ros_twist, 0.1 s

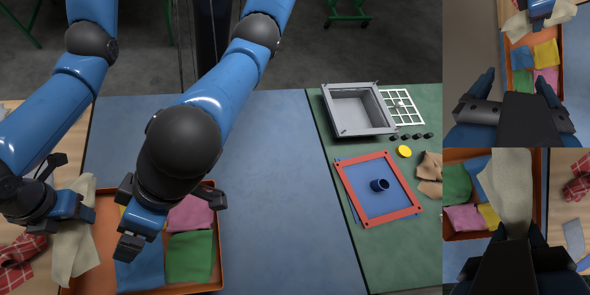R 715 -295 197, 16 2 -99, 16 -99 0, 45. L 730 -112 330, 34 -43 -84, -89 15 -43, 89. Base. Camera 738 10 704, -39 5 -92, 0 100 6

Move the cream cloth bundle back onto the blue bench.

right_twist: {linear: {x: -0.094, y: 0.049, z: -0.015}, angular: {x: 0.00, y: -0.01, z: 0.24}}
right_gripper: {position: 0.042}
left_twist: {linear: {x: -0.056, y: 0.105, z: -0.048}, angular: {x: 0.10, y: -0.10, z: -0.17}}
left_gripper: {position: 0.089}
cmd_vel: {linear: {x: 0.000, y: 0.000}, angular: {z: 0.00}}
